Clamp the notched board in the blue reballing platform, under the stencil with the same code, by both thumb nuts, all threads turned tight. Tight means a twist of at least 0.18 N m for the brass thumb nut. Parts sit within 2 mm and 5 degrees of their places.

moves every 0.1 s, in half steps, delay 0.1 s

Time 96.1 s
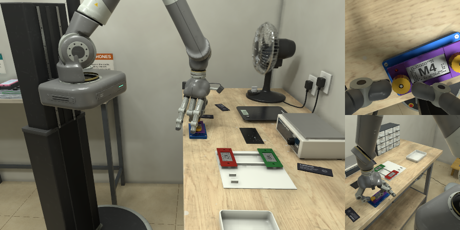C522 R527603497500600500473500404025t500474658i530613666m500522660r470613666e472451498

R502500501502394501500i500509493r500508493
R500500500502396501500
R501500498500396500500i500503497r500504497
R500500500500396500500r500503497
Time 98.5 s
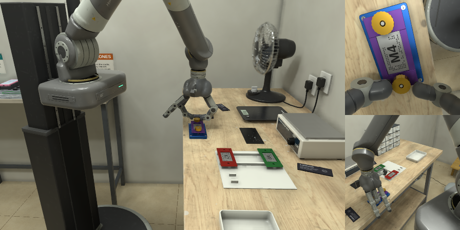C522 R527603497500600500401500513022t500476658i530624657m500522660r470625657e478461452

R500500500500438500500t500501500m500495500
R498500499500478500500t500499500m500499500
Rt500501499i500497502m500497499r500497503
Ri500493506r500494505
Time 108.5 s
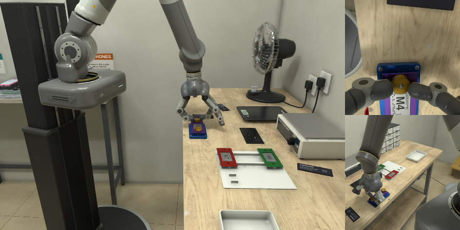C522 R528604497511599498596489476017t500476658i530595677m500517658r470595676e472450488

R499504502499558502500
hold
R498504499500506503500
hold
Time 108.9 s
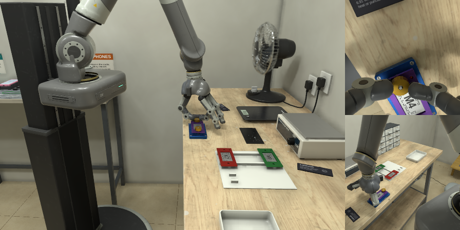C522 R528604497510599495587489453018t500476658i530595677m500517658r470595676e472450493

Rt500513492m500483492
Rt500506497m500492497
Rt500499500m500499500
Rt500498500m500501500
Rt500497500m500503500
Rt500496500m500504500
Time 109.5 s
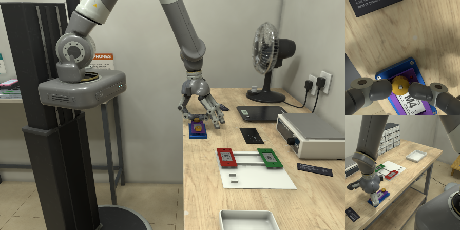C522 R528604497509599495587489452021t500474658i530595677m500518658r470595676e472450492

Rt500495500i500511494m500508501r500511494
Ri500517491m500507502r500520489
Rt500499500i500521487r500520488
Ri500516489r500515490
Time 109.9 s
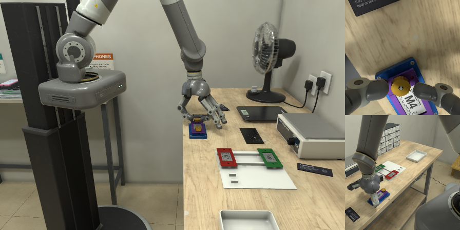C522 R527605497509599495587490452032t500470658i530610669m500526660r470611667e472450492

Rt500501500i500513490r500512491
Ri500510492r500509493
R500498500t500501500
Rr500503497
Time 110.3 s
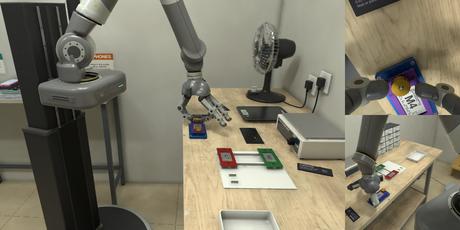C522 R527604497509599495587490452032t500471658i530623658m500526660r470623659e472450492

R500494500
R500480500i500501499
R500460500
R496442499501500496500
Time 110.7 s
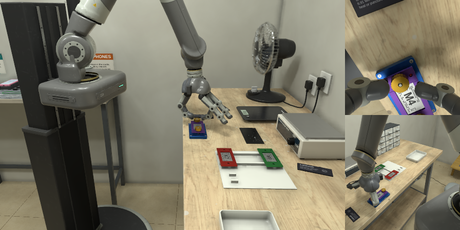C522 R528600497509599495587490452032t500471658i530624657m500526660r470624657e468448491

R493430499502500491500t500498500m500502500
R484422497507500482500t500491501m500510503
R478418495511498470500t500488508m500514509
R475426495511498468500t500488508
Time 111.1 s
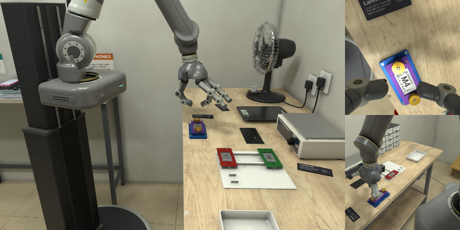C522 R524581496527596501585477452050t500463662i530625657m500537666r470624657e448438487

R477442497510500472500
R487466500507500482500
R497486497t500497502
hold
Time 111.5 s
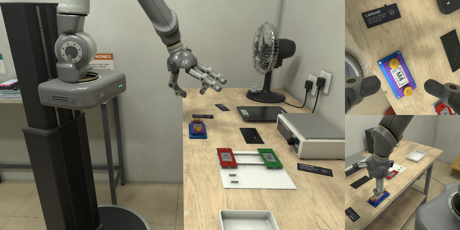C522 R522574496537593505582470451060t500457667i530625657m500541669r470624657e433435484

R502502501500500500500t500501499
hold
Rt500501499
hold
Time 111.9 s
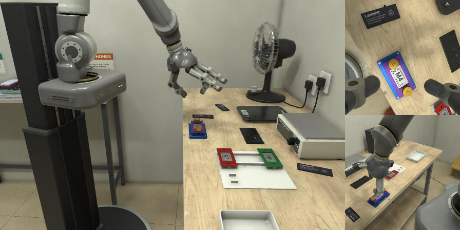C522 R522574496537593505582470451060t500458667i530625657m500541669r470624657e433435485

hold
hold
hold
hold
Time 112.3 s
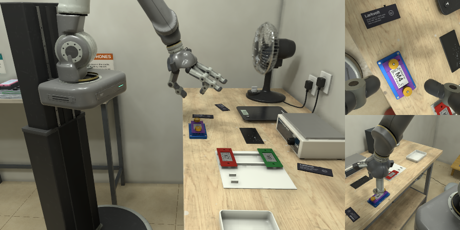C522 R522574496537593505582470451060t500457667i530625657m500541669r470624657e433435485

hold
hold
hold
hold
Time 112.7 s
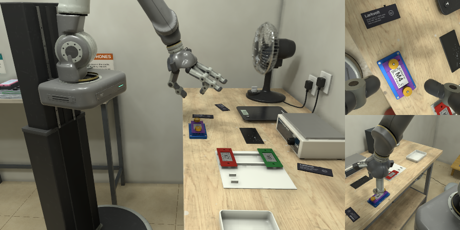C522 R522574496537593505582470451060t500457667i530625657m500541669r470624657e433435485

done
